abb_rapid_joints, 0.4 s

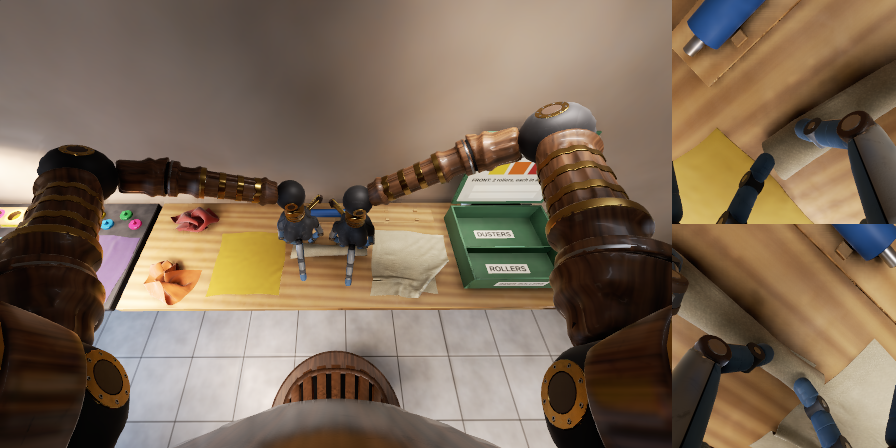R joints 25 87 -127 109 -113 56 10, 566 -55 53, 9 1 -100, -11 -99 -2, 39, tips 0 -29 178, 146 0 157, 0 30 179, -146 0 158. L joints 37 80 -121 109 -116 64 -3, 585 123 51, 8 0 -100, 10 -99 1, 40, tips 0 30 179, 146 0 157, 0 -29 179, -146 0 157. Torso joints 460. Base. Head 0 56. Camera 108 1 872, 56 0 -83, 0 -100 0
T_ROB_R: MoveAbsJ [24.9,87.4,-126.6,109.3,-112.8,56.3,9.9], vmax, fine, tool0;
T_ROB_R: g_MoveTo 39.1;
T_ROB_R: Set_thumb [0.0,-28.8,178.4];
T_ROB_R: Set_index [145.8,0.0,157.5];
T_ROB_R: Set_middle [-0.3,30.0,178.6];
T_ROB_R: Set_ring [-145.7,0.5,157.9];
T_ROB_L: MoveAbsJ [37.4,80.2,-120.5,109.2,-116.5,64.4,-2.8], vmax, fine, tool0;
T_ROB_L: g_MoveTo 39.8;
T_ROB_L: Set_thumb [0.0,30.0,179.0];
T_ROB_L: Set_index [145.8,0.0,157.5];
T_ROB_L: Set_middle [-0.2,-29.4,179.0];
T_ROB_L: Set_ring [-146.4,0.0,157.0];
Set_torso [459.6];
Set_base [0.0,0.0,0.0];
Set_head [-0.1,56.0];

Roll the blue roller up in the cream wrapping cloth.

T_ROB_R: MoveAbsJ [24.2,87.5,-126.3,106.4,-110.8,56.0,7.1], vmax, fine, tool0;
T_ROB_R: g_MoveTo 41.1;
T_ROB_R: Set_thumb [0.0,-29.8,179.2];
T_ROB_R: Set_index [145.3,0.0,157.8];
T_ROB_R: Set_middle [-0.3,29.7,178.5];
T_ROB_R: Set_ring [-146.0,0.6,157.6];
T_ROB_L: MoveAbsJ [37.9,80.8,-120.3,110.9,-116.6,65.0,-1.8], vmax, fine, tool0;
T_ROB_L: Set_thumb [0.0,29.8,179.0];
T_ROB_L: Set_index [145.3,0.0,157.8];
T_ROB_L: Set_middle [-0.2,-28.8,179.0];
T_ROB_L: Set_ring [-146.2,0.1,157.6];
Set_base [0.1,-0.1,0.0];
